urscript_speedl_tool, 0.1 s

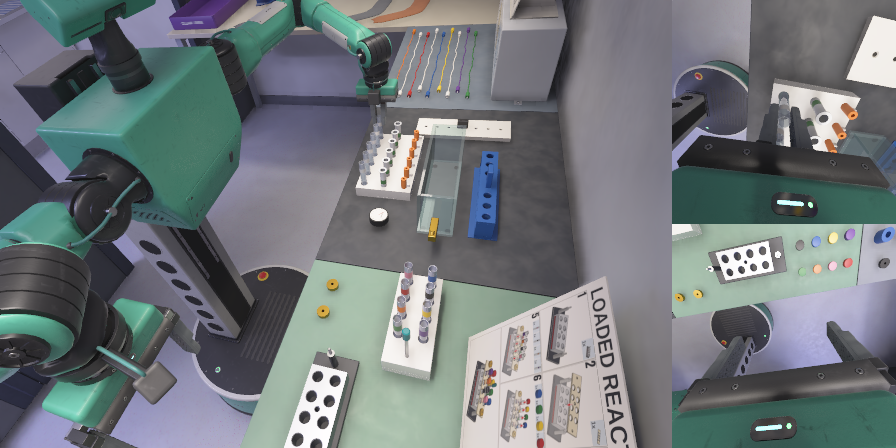R -268 427 149, 0 100 0, -28 0 -96, 110. L 33 655 994, 0 100 -1, 96 -1 -29, 15. Base. Camera 748, -11 74 67, 99 15 0

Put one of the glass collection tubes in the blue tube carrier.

speedl(in_tool([0.000, 0.000, 0.000, 0.00, 0.00, 0.00]), a=5) # right
rq_move(0) # right
speedl(in_tool([-0.006, 0.006, -0.156, 0.00, 0.00, 0.00]), a=5) # left
rq_move(230) # left
set_base([0.000, 0.000, 0.00])
